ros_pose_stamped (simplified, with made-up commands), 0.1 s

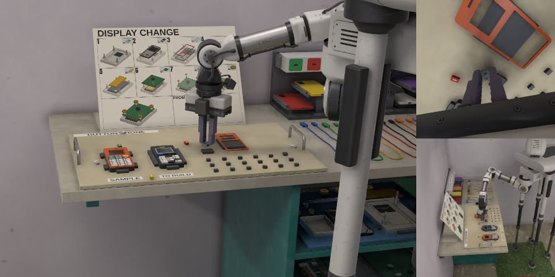R 702 -46 36, 0 0 -100, -94 -33 0, 14. Base. Camera -525 1120 633, 68 -65 -33, -68 -73 3
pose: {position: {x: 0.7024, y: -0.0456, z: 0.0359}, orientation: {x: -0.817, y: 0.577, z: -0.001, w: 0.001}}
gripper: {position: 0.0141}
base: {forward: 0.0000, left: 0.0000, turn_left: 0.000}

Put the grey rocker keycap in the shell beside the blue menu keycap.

pose: {position: {x: 0.7033, y: -0.0220, z: 0.0499}, orientation: {x: -0.853, y: 0.522, z: -0.001, w: 0.001}}
gripper: {position: 0.0092}
